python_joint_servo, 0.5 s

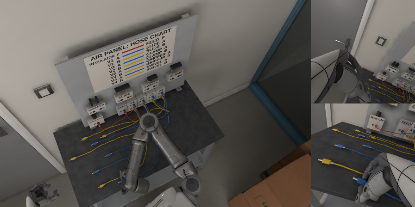R joints 96 31 -87 138 -126 98 -24, 398 1 3, 10 32 -94, 93 -36 -2, 9, tips 17 33 122, 18 69 123, 7 47 80, -11 43 71. L joints 99 110 -61 108 -53 60 -115, 462 278 449, 15 -80 -59, -97 -24 8, 13, tips 16 -30 122, 18 -72 123, 7 -47 80, -11 -43 71. Torso joints 527. Base. Camera 9 137 1598, 36 -35 -87, -66 -75 2
right.servo_j([1.675, 0.536, -1.511, 2.411, -2.198, 1.709, -0.413])
right.gripper.move(0.009)
right.move_thumb(0.017, 0.033, 0.122)
right.move_index(0.018, 0.069, 0.123)
right.move_middle(0.007, 0.047, 0.080)
right.move_ring(-0.011, 0.043, 0.071)
left.servo_j([1.731, 1.921, -1.068, 1.893, -0.923, 1.045, -2.015])
left.gripper.move(0.013)
left.move_thumb(0.016, -0.030, 0.122)
left.move_index(0.018, -0.072, 0.123)
left.move_middle(0.007, -0.047, 0.080)
left.move_ring(-0.011, -0.043, 0.071)
torso.move(0.527)
base.move(0.000, 0.000, 0.000)

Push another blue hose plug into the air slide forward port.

right.servo_j([1.671, 0.533, -1.515, 2.407, -2.202, 1.707, -0.413])
right.gripper.move(0.004)
right.move_thumb(0.017, 0.037, 0.122)
right.move_index(0.018, 0.065, 0.124)
right.move_middle(0.007, 0.047, 0.081)
left.servo_j([1.731, 1.921, -1.069, 1.891, -0.922, 1.046, -2.017])
left.move_thumb(0.017, -0.030, 0.123)
left.move_middle(0.007, -0.047, 0.079)
left.move_ring(-0.011, -0.044, 0.070)
